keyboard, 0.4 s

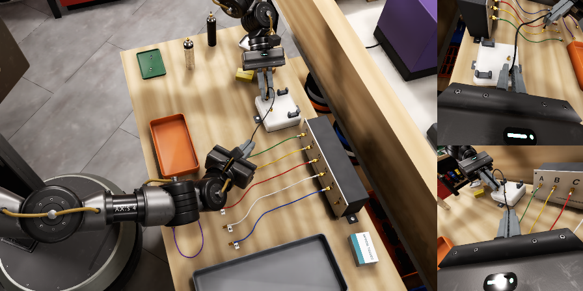R 64 879 521, 50 34 79, 84 0 -54, 1. L 121 900 698, 12 59 -80, -99 0 -15, 8. Camera 1758, -1 86 51, 100 1 0

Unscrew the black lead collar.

R> x1 L> a1 w1 q28 x8
